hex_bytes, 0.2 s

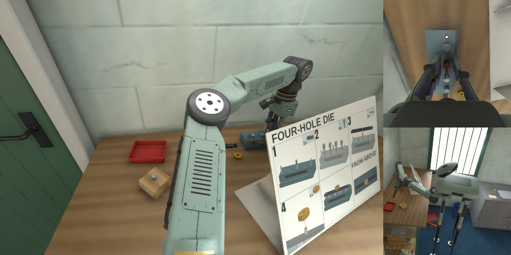R 323 404 527, 0 100 0, 12 0 -99, 28. Base. Camera 1353, 0 59 81, 100 0 0

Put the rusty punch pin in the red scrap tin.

80180082D800800800C46800800800
